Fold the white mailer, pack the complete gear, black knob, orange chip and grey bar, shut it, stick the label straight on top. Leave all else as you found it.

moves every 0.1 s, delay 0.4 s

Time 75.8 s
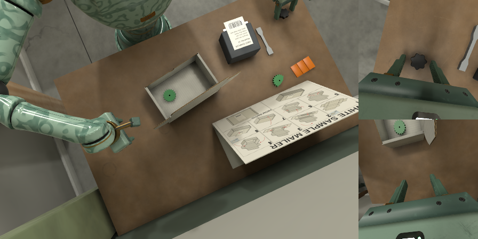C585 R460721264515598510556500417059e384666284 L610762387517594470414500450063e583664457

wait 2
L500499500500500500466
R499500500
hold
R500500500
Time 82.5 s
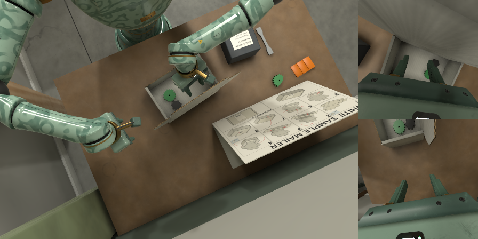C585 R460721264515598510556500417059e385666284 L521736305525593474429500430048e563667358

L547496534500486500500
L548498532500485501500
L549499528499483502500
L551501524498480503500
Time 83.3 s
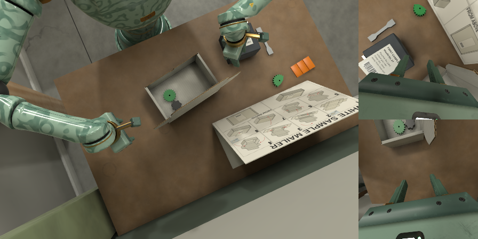C585 R460721264515598510556500417059e384666284 L561734332531594484463496407048e588661391

L553514496502479499500
L552514494502480499500
L552514494502480499500
L552514493502480499500
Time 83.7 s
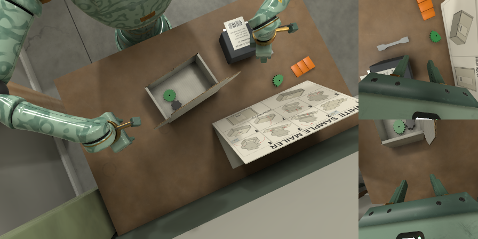C585 R460721264515598510556500417059e384666284 L584737336531595492495494400048e592663404

L552513493502480499500
L549513494502482499500
L543512494502484499500
L529508495501489498500
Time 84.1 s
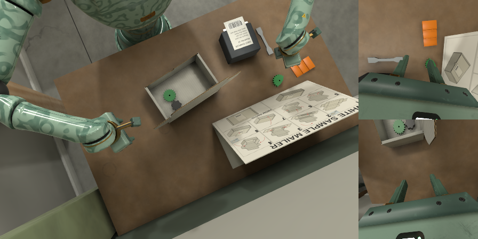C585 R460721264514598510556500417059e384666284 L607744334531595506526497403048e591666400

L512503497500495498500
L502500499500499499500
hold
hold
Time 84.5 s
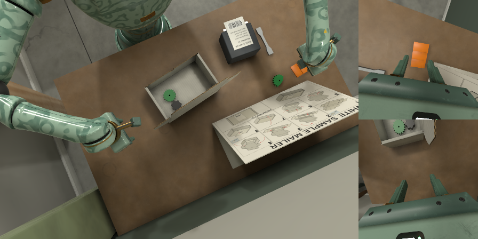C585 R460721264514598510556500417059e385666284 L626749332528594517550501413048e586672388

hold
L502515501500499500523
L503530503
L502532502500499500500
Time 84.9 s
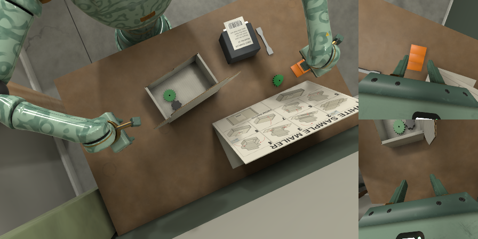C585 R460721264515598510556500417059e385666284 L628750332529594518552500414048e584674384

L501522501
L499511500
hold
hold
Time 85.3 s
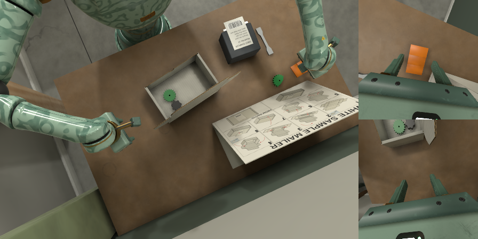C585 R460721264514598510556500417059e384666284 L629758332528594518553501415071e582678382

hold
L500499501500500500466
hold
hold
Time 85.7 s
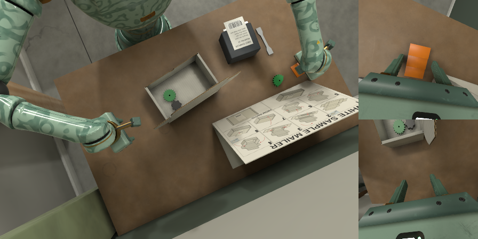C585 R460721264515598510556500417059e385666284 L629762332529594518553500415071e579682379

L500500500
L499493500
L498482500e510484509
L490475502499504499500e518476519
L475476505499511500500
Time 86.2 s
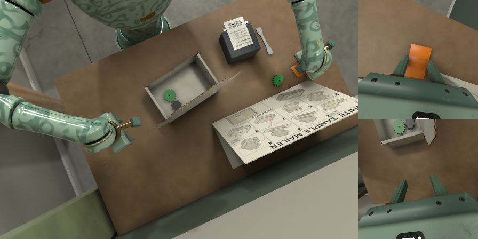C585 R460721264514598510556500417059e385666284 L629762332529594518553500415048e579682380

L462479507499516500500
L453482508499519500500
L450483507499520500500
L448483507499521499500
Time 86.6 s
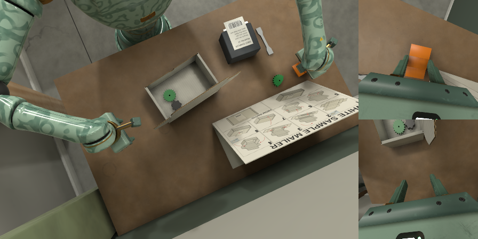C585 R460721264514598510556500417059e384666284 L627756332530594517551499414048e583676384

L448483508499521499500
L448483507499522500500
L447484505499522500500
L446486500499522501500
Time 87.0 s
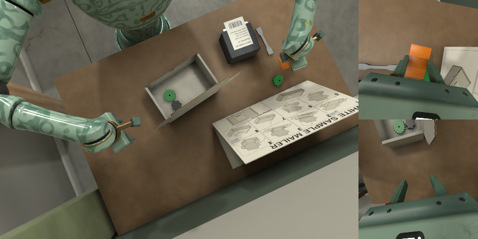C585 R460721264514598510556500417059e385666284 L609748334534594506526497404048e590668398

L445488495500523502500e498494489
L445491488501524503500e496494480
L445493484502524504500
L446494482502523504500
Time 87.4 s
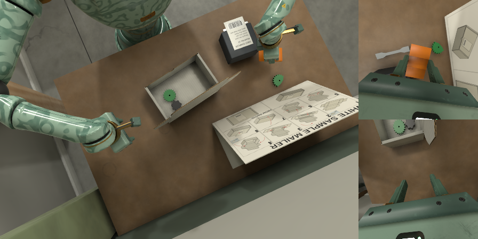C585 R460721264514598510556500417059e385666284 L587741337535593493495494400048e592665405

L446495481502521503500
L448497479501519502500
L449500477501518500500
L451502474500516498500
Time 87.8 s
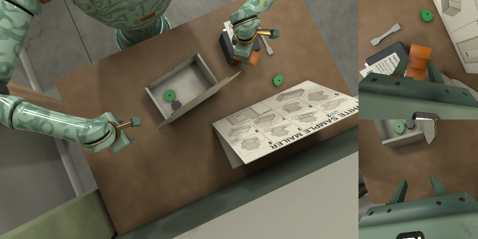C585 R460721264514598510556500417059e385666284 L563737333528595483462495408048e590663397

L452503473499514497500
L453503473499513497500
L455503473499513497500
L458503475499512498500
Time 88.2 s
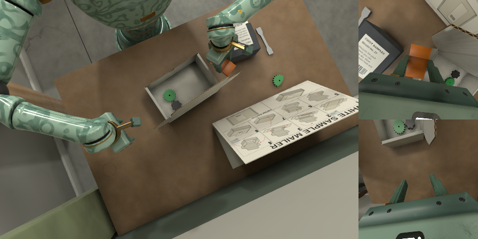C585 R460721264514598510556500417059e385666284 L541736323520596479437496423048e583663381

L467502481499509498500
L483501490499505499500
hold
hold
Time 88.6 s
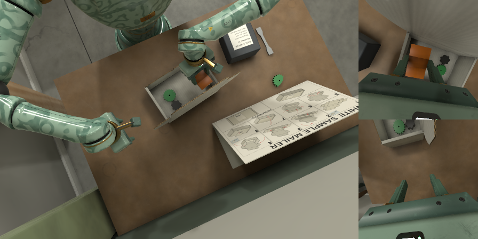C585 R460721264514598510556500417059e385666284 L521737312520595474422499437048e569665363

L501499501
hold
L500501500
L501517500
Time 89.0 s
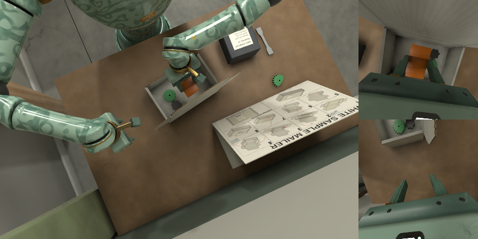C585 R460721264515598510556500417059e385666284 L512738306519594472417500444048e562667357

L502537499
L502545499
L500541500499501500500
L499531501
